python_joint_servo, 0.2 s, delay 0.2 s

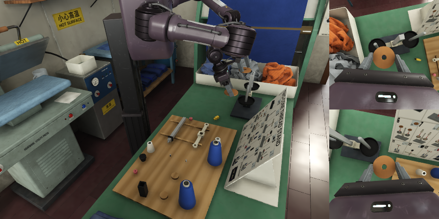R joints 80 18 -105 112 -82 -41 13, 414 -42 203, 42 -6 -90, -12 -99 0, 63. L joints 98 52 -121 106 -40 -6 -81, 527 170 227, 32 -29 -90, -66 -75 0, 63. Torso joints 911. Base. Camera 201 -982 756, -11 81 -57, 99 8 -9
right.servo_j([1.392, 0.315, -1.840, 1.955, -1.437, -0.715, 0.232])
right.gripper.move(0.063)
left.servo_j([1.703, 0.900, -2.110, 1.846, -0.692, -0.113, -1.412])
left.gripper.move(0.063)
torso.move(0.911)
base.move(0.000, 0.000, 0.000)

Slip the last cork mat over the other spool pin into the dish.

right.servo_j([1.392, 0.315, -1.839, 1.954, -1.435, -0.715, 0.229])
right.gripper.move(0.054)
left.servo_j([1.693, 0.868, -2.098, 1.789, -0.686, -0.088, -1.422])
left.gripper.move(0.054)
